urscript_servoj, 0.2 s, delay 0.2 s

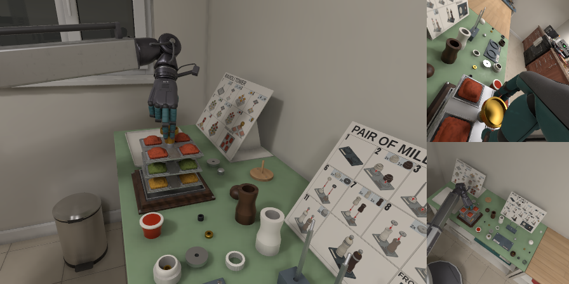R joints -33 95 283 -31 -112 111, 701 313 191, -4 3 -100, 6 -100 -4, 60, tips 14 11 122, 23 86 123, 6 85 123, -8 28 69, -17 31 60. Torso joints 688. Base. Camera 780 -378 452, 6 92 -40, 100 -5 4
servoj([-0.5762, 1.6596, 0.283, -0.5495, -1.9589, 1.9344])
rq_move(91)
set_thumb([0.014, 0.011, 0.122])
set_index([0.023, 0.086, 0.123])
set_middle([0.006, 0.085, 0.123])
set_ring([-0.008, 0.028, 0.069])
set_little([-0.017, 0.031, 0.060])
set_torso([0.688])
set_base([0.000, 0.000, 0.0000])

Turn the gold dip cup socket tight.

servoj([-0.5929, 1.6561, 0.269, -0.6110, -1.8888, 1.8385])
rq_move(87)
set_thumb([0.015, 0.009, 0.122])
set_index([0.023, 0.085, 0.123])
set_middle([0.006, 0.086, 0.123])
set_ring([-0.008, 0.030, 0.076])
set_little([-0.017, 0.031, 0.066])
set_base([0.000, 0.000, -0.0002])
